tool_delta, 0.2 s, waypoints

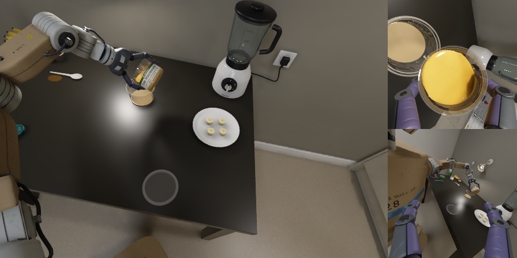R 150 315 -122, -72 19 66, 59 -33 74, 126, tips 0 -74 146, 0 74 147. L -117 484 563, 71 65 27, 48 -73 48, 88, tips 0 53 146, 0 -51 147. Camera 636, 10 82 56, 99 -12 0

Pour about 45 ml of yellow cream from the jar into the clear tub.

R500500500500500500500 L506500500488495487485t500463495i500554486
